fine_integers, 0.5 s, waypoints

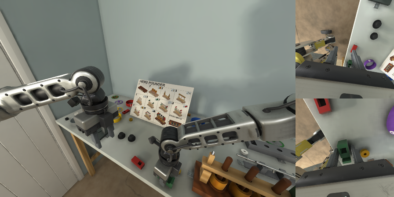R 357 11 22, 0 0 -100, 92 -39 0, 38. L 329 230 201, 0 0 -100, 96 -27 0, 43. Base. Camera 129 24 476, 87 23 -44, 26 -97 0
35743,1087,2184,-26150,-17399,12,3823,32883,23003,20076,25013,18995,-40,4317,0,0,0

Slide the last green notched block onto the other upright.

35732,1089,2365,-26225,-17285,15,23,32876,22966,20061,25015,18992,-40,4317,0,1,2
